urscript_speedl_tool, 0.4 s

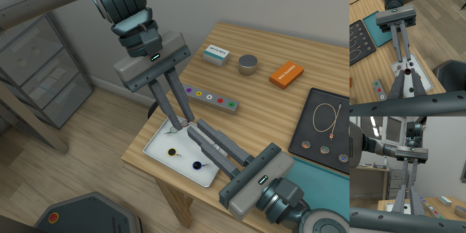R -19 424 266, -64 0 77, 77 0 64, 14. L -50 436 304, 26 91 -31, -81 3 -59, 21. Camera 572, -12 81 58, 99 15 0

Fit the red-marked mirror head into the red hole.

speedl(in_tool([0.000, 0.001, 0.018, 0.00, 0.00, 0.00]), a=5) # right
rq_move(227) # right
speedl(in_tool([0.000, 0.000, 0.000, -0.01, 0.00, -0.04]), a=5) # left
rq_move(218) # left
